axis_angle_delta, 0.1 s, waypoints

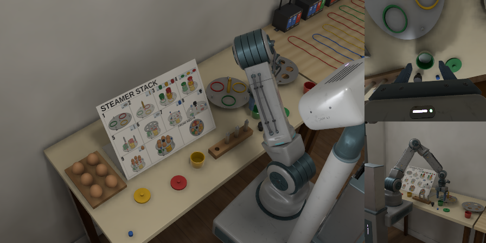R 371 -299 71, 1 -1 -100, -29 -96 1, 70. Base. Camera -162 700 1187, 46 -48 -75, -72 -70 0

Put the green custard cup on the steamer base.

position: 0.2 0.0 -1.9; rotation: -0.83 0.54 -0.15 0.3
base: 0.0 0.0 0.0
